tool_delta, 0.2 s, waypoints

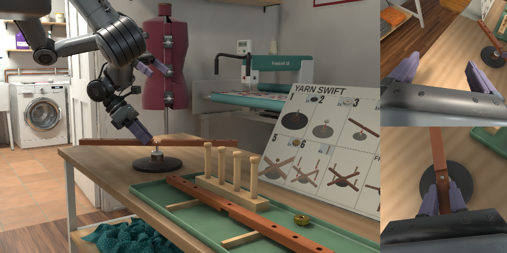R -138 242 1186, 67 74 -7, -10 0 -99, 25. L -131 45 1568, 73 56 -39, -52 9 -85, 94. Base. Camera 331, 0 17 99, 100 0 0

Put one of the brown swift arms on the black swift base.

R502500502500501500475 L501500500 B500500500
